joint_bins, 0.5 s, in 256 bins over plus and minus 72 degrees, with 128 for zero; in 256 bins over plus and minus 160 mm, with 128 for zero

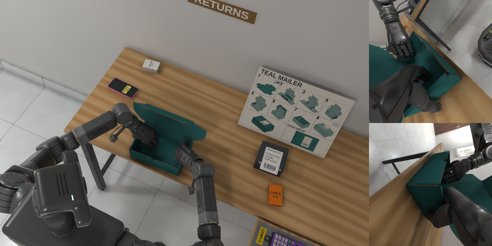R joints 31 31 -38 88 65 -48 -83, 550 -127 830, 64 4 -76, -4 100 1, 4, tips 10 40 122, 20 58 124, 4 59 124, -13 59 122, -28 60 110. L joints 46 18 -44 75 60 -76 -62, 522 74 824, 21 13 -97, 3 99 14, 73, tips 15 -1 125, 20 -87 125, 4 -90 125, -13 -85 122, -27 -87 109. Torso joints 328. Base. Camera -139 -363 2257, 49 19 -85, 43 -90 5

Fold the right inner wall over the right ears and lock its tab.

130 127 127 127 124 127 130 0 126 128 127 128 128 128 128 128 128 128 130 129 128 128 128 130 126 127 123 128 128 126 195 128 128 128 128 128 128 128 128 128 128 128 128 128 128 128 128 128 128 128
